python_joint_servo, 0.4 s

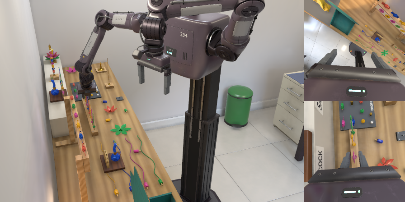R joints 68 84 -126 82 -47 -22 -147, 200 -659 102, -23 -45 -86, -88 48 -2, 26. L joints 149 27 -127 104 -75 48 156, 452 145 559, 0 0 -100, 0 -100 0, 110. Torso joints 924. Base. Camera 1202 837 1083, -63 -59 -50, -68 73 0
right.servo_j([1.192, 1.464, -2.204, 1.430, -0.817, -0.384, -2.573])
right.gripper.move(0.026)
left.servo_j([2.604, 0.472, -2.214, 1.808, -1.305, 0.840, 2.719])
left.gripper.move(0.110)
torso.move(0.924)
base.move(0.000, 0.000, 0.000)

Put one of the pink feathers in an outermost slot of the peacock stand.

right.servo_j([1.191, 1.464, -2.204, 1.428, -0.817, -0.382, -2.574])
right.gripper.move(0.000)
